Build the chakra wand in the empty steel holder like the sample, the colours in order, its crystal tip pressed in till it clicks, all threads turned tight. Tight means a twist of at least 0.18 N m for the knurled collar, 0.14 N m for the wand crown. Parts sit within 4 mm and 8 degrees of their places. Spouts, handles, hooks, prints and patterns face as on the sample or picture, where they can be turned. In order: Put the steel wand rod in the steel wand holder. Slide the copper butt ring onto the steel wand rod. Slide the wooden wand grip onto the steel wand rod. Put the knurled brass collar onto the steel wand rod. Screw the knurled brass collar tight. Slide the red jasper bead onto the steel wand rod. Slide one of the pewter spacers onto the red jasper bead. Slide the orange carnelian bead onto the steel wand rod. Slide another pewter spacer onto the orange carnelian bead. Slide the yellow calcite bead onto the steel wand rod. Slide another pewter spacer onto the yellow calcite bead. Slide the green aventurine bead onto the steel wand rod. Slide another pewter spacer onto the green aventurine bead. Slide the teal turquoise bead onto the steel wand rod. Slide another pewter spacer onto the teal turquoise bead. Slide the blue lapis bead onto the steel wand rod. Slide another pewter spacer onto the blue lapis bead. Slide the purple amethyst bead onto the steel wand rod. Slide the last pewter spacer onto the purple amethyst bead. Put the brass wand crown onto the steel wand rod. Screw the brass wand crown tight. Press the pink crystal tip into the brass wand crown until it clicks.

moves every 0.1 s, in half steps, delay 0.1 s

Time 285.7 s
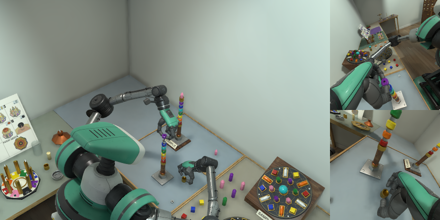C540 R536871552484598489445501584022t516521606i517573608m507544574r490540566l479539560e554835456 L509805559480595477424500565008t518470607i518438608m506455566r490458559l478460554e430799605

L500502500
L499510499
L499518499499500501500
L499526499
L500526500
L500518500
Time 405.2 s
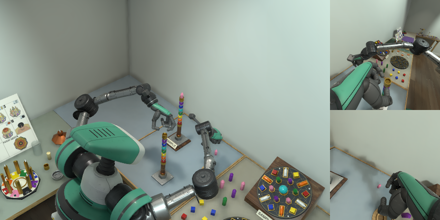C540 R571846592490599511578501563016t517525606i517569607m506544574r490540566l478539559e548799486 L508800560498573432400500503018t517476606i517429608m506457574r490460566l479461560e411805610

R544572543501492499500 L500520483496500499500
R534566534501494499500 L498512490
R521552521501496499500e486528528
R510538513 L500500497
R503522506
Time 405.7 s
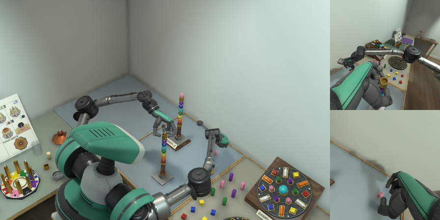C540 R581862600490599510573500568016t517525606i517569607m506544574r490540566l478539559e545809496 L509804557498571429400501503018t517476606i517429608m506457574r490460566l479461560e410806610

R500510503
R499502501
hold
hold
hold
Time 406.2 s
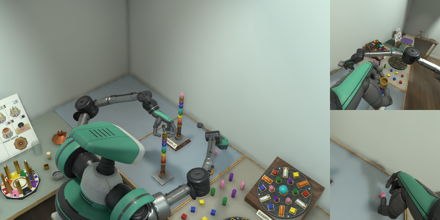C540 R581865601491599511574500568016t517525606i517569607m506544574r490540566l478539559e545810497 L509804557498571430400501503018t517476606i517429608m506457574r490460566l479461560e410806610

L499498501t501495500i501505500
L499498504
Li501505500
Li500505500
Lt500499500i500505500
Lt500501500i500501500
